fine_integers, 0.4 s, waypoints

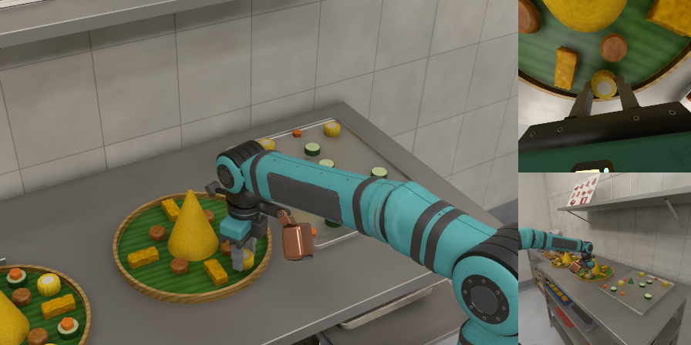R 586 182 33, 0 0 -100, 64 -77 0, 39. Base. Camera -423 566 1023, 75 -31 -58, -37 -93 2
58629,18204,3267,29525,10627,-14,3859,0,0,0

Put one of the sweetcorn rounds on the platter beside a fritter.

58616,18154,2776,29507,10691,-10,3649,-17,14,0
